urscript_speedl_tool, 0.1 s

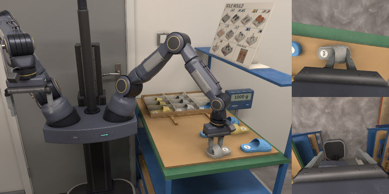R -389 336 735, 0 100 0, -98 0 -18, 110. L 307 598 900, 0 100 -1, -97 0 -24, 32. Base. Camera 642, 0 36 93, 100 0 0

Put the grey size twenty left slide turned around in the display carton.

speedl(in_tool([0.000, 0.000, 0.000, 0.00, 0.00, 0.00]), a=5) # right
rq_move(0) # right
speedl(in_tool([-0.008, 0.001, -0.099, 0.00, 0.00, 0.00]), a=5) # left
rq_move(190) # left
set_base([0.000, 0.000, 0.00])
